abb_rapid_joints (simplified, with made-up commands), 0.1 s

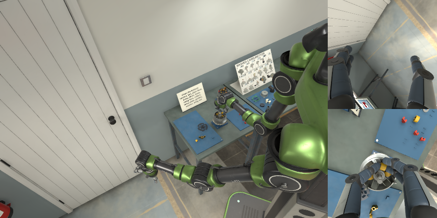R joints 37 2 89 5 -55 146, 429 -526 945, -16 -23 -96, -97 20 12, 7, tips 0 -13 146, 12 9 146, -12 14 147. L joints 0 38 50 0 -99 0, 727 220 1018, 48 0 -88, -88 0 -48, 126, tips 0 75 145, 12 -74 147, -12 -74 147. Torso joints 833. Base. Camera 211 614 2184, 40 -58 -71, -89 -43 -15
T_ROB_R: MoveAbsJ [37.5,2.0,88.9,4.8,-55.1,146.2], v10, fine, tool0;
T_ROB_R: g_MoveTo 7.2;
T_ROB_R: Set_thumb [0.0,-12.9,145.6];
T_ROB_R: Set_index [11.5,9.1,146.2];
T_ROB_R: Set_middle [-11.5,13.7,147.0];
T_ROB_L: MoveAbsJ [0.0,37.6,50.3,0.0,-99.2,0.1], v10, fine, tool0;
T_ROB_L: g_MoveTo 126.1;
T_ROB_L: Set_thumb [0.0,75.2,145.4];
T_ROB_L: Set_index [11.5,-74.1,146.5];
T_ROB_L: Set_middle [-11.5,-74.1,146.5];
Set_torso [832.6];
Set_base [0.0,0.0,0.0];

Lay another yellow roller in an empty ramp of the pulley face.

T_ROB_R: g_MoveTo 7.4;
T_ROB_R: Set_thumb [0.0,-13.9,145.6];
T_ROB_R: Set_index [11.5,10.1,146.2];
T_ROB_R: Set_middle [-11.5,14.7,147.0];
